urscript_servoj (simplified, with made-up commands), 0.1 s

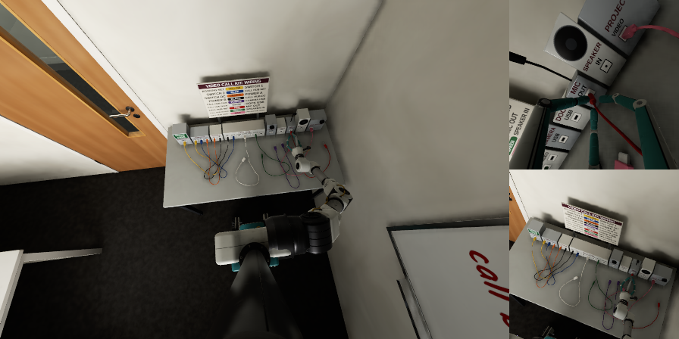R joints 23 44 -54 55 -103 -25 -13, 715 -388 40, 97 0 -24, -24 0 -97, 22, tips 0 -17 199, 15 9 199, -15 9 199. Torso joints 484. Base. Camera 32 -17 1203, 36 -4 -93, -13 -99 0
servoj([0.4098, 0.7665, -0.9506, 0.9666, -1.7945, -0.4295, -0.2289])
rq_move(223)
set_thumb([0.000, -0.017, 0.199])
set_index([0.015, 0.009, 0.199])
set_middle([-0.015, 0.009, 0.199])
set_torso([0.484])
set_base([0.000, 0.000, 0.0000])

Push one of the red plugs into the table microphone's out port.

servoj([0.4106, 0.7690, -0.9542, 0.9677, -1.7949, -0.4291, -0.2255])
rq_move(221)
set_thumb([0.000, -0.018, 0.199])
set_index([0.016, 0.009, 0.199])
set_middle([-0.016, 0.009, 0.199])
